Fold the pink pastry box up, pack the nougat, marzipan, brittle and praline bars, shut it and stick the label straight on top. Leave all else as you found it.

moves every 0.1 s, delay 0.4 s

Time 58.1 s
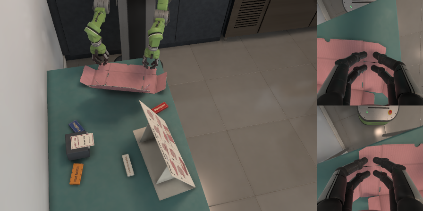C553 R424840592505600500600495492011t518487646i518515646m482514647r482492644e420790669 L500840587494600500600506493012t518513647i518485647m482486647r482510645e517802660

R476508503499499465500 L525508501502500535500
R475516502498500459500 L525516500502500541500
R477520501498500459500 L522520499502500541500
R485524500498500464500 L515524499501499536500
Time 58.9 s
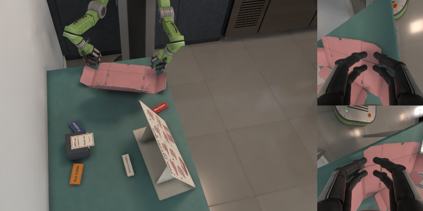C553 R414843593555584497583445494013t518486646i518515646m482514647r482486646e412796666 L509843587445583505583555494013t518514647i518485647m482486647r482514647e524796659

R514495509492509503500 L487496510492490497500
R511495510491511505500 L489495511490488496500
R510495509491511505500 L491495510491489497500
R506497505495507503500 L494497506495494498500
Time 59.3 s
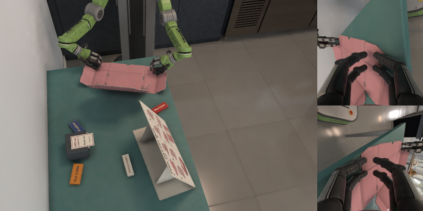C553 R419848593574567493567426495013t518486646i518515646m482514647r482486646e408799664 L505848587426567504567574495013t518514647i518485647m482486647r482514646e528799657

L498500502498498499500
L500501499
hold
R499499501 L502499500501501500500
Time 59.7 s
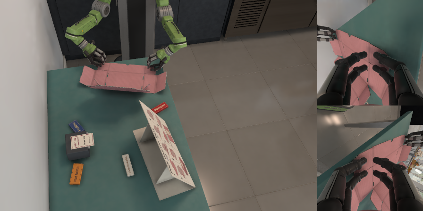C553 R423846596566570474572430493013t518486646i518515646m482514647r482486646e416803679 L501846591430570483571570497013t518514647i518485647m482486647r482514646e522803673

R491498498504496504500 L510498497504505496500
R482498495509491508500 L520498493508509492500
R479499492511489511500 L524498489510510490500
R482500492511491513500 L522499489510510489500
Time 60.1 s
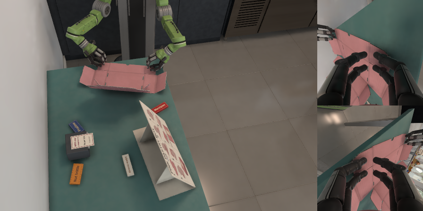C553 R423846595566571473572431493013t518486646i518515646m482514647r482486646e417804681 L501846590431570483572570497013t518514647i518485647m482486647r482514646e522804675

R491503496507495516500 L512502494506506484500
R499506500503498517500 L502506500501502480500
R503509503500500513500 L497509504499500485500
R503509502500500507500 L496510503499500492500
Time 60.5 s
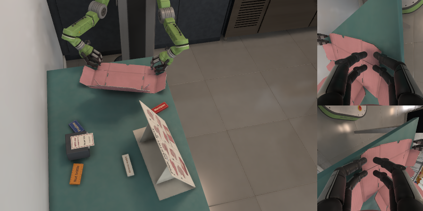C553 R416846594559580491580440494013t518486646i518515646m482514647r482486646e412800671 L509846587438579499579562495013t518514647i518485647m482486647r482514646e525800663

R502507501500500503500 L498507500
Rt500498501 L499504500500500499500t500502501
hold
Rt500496502r500498501 L499503500t500505502r500502501
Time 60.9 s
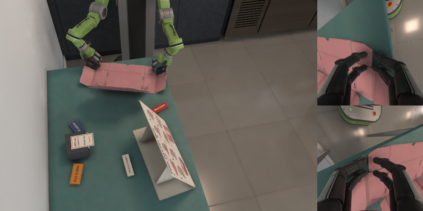C553 R414850593542591497590458493013t518486646i518515646m482514647r482486646e413799668 L511849586457590503590543493013t518514646i518485647m482486647r482514646e524799660

R502502500500500500500 L498503500500500500500r500503501
R504502500500500505500t500495503 L495503501500500495500t500506503
R507503500500500510500t500495503r500497501 L492503502500500490500t500507503r500504502
R508503500500500509500t500494503 L492504502500500491500
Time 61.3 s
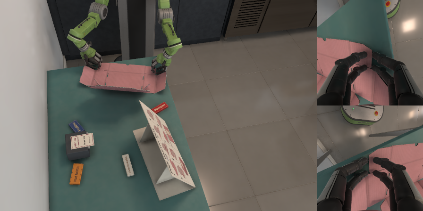C553 R414850593540592497591460493010t519488645i518515646m482514647r482487646e414800668 L511850586460591503591541493010t519511645i518485647m482486647r482512646e523799660

R507504501500500506500r500497501 L492504502500500494500t499507503
R506504501r500498501 L493505502
R506504501501500499500t499495502 L494505502500500501500
R504504501500500494500t499495502 L496505501500500506500
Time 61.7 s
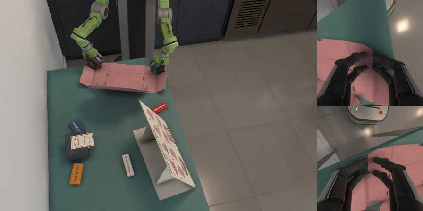C553 R416850593531595497595469493011t519488646i518515646m482514647r482486646e415800668 L509850586469595502595531493012t519513646i518485647m482486647r482514646e522799660

R502504501500500490500r500500501 L498505501501500511500
R500505501500500487500r500501500 L499506501501500513500
R500505501499500487500r500502500 L499506501501500513500t500503501r500499500e505506500
R501505501499500487500t500497502r500502500 L498505502501499513500r500498499
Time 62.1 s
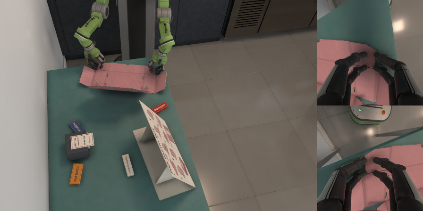C553 R417850593528596498596472493014t518485647i518515646m482514647r482484647e416800668 L508849586472596502596528492015t518516647i518485647m482486647r482516647e521800661

R501504501500500487500r500503500 L499505502501500513500
R501504501500500486500 L499505501500500514500t501503501r500497499
R501503501500500487500t500497501r500504499 L499504501500500513500t501502501r500496499
R503500501500500490500r500504499 L497501502501500510500
